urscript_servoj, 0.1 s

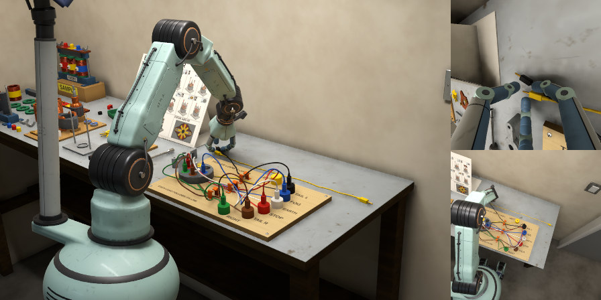R joints -3 29 101 57 32 88, 558 141 29, 31 47 -83, -59 -59 -55, 24, tips 0 -20 147, 17 10 147, -17 10 147. Torso joints 241. Base. Camera -943 -977 782, 75 54 -38, 57 -82 -5
servoj([-0.0467, 0.5037, 1.7689, 0.9966, 0.5635, 1.5380])
rq_move(212)
set_thumb([0.000, -0.020, 0.147])
set_index([0.017, 0.010, 0.147])
set_middle([-0.017, 0.010, 0.147])
set_torso([0.241])
set_base([0.000, 0.000, 0.0000])

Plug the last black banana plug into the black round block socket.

servoj([-0.0620, 0.5214, 1.7374, 0.9940, 0.5625, 1.5577])
rq_move(211)
set_thumb([0.000, -0.021, 0.147])
set_index([0.017, 0.010, 0.146])
set_middle([-0.018, 0.010, 0.147])
set_base([0.000, 0.000, -0.0001])
